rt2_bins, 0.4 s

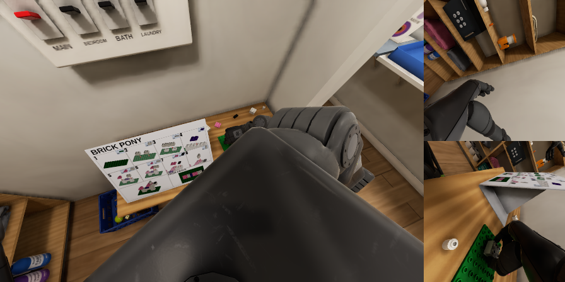R 229 -364 764, 35 -15 -92, 39 92 0, 15, tips 13 26 124, 15 66 125, 7 45 63, -10 43 56, -22 42 51. L 533 358 1128, 97 -21 14, -25 -88 40, 96, tips 15 12 123, 21 -106 124, 4 -106 125, -13 -107 122, -28 -104 102. Base. Head -44 62. Camera 35 -43 1437, 34 -33 -88, -69 -72 0

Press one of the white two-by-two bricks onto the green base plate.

0 127 127 124 128 128 128 255 128 128 128 128 128 128 128 128 128 128 128 128 128 128 128 128 128 128 128 128 128 0 128 128 128 128 128 128 128 128 128 128 128 128 128 128 128 128 128 128 128 128
